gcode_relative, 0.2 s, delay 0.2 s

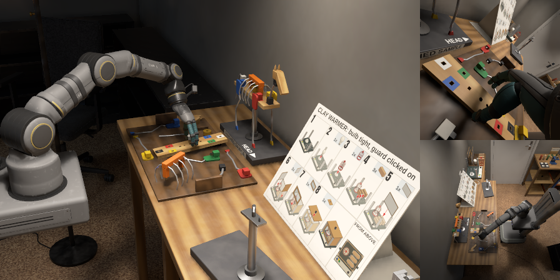R 540 198 53, 7 -1 -100, 5 -100 2, 67, tips 13 -1 104, 20 79 105, 5 79 105. Base. Camera 119 -1207 761, 30 85 -44, 94 -33 0

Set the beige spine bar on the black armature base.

G91 G1 X0.5 Y0.1 Z-6.4
